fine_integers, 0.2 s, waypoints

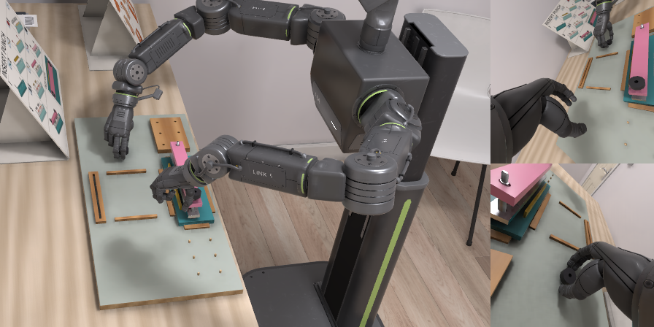R 590 -163 32, 0 0 -100, 39 92 0, 36, tips 13 15 104, 20 64 106, 5 64 105, -8 34 55, -18 33 50. L 537 199 173, 0 0 -100, -76 65 0, 42, tips 12 -12 104, 20 -67 105, 5 -67 105, -9 -34 55, -18 -32 50. Base. Camera 827 1305 1208, -29 -73 -62, -96 26 14
59043,-16280,3211,6242,30787,-39,3622,1280,1497,10442,1999,6371,10566,535,6387,10523,-840,3374,5535,-1797,3297,4976,53735,19945,17293,-13205,28496,30,4231,1225,-1162,10446,1958,-6651,10523,544,-6654,10536,-862,-3386,5514,-1841,-3245,5001,0,0,0

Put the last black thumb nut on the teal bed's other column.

59048,-16284,3213,6311,30744,-73,2579,1280,1992,10442,1999,5778,10566,535,5893,10523,-842,3375,5537,-1744,3309,4916,53735,20022,17274,-13332,28423,3,4197,1212,-1174,10447,1952,-6593,10525,539,-6595,10535,-865,-3420,5543,-1819,-3248,5010,-29,-1,2
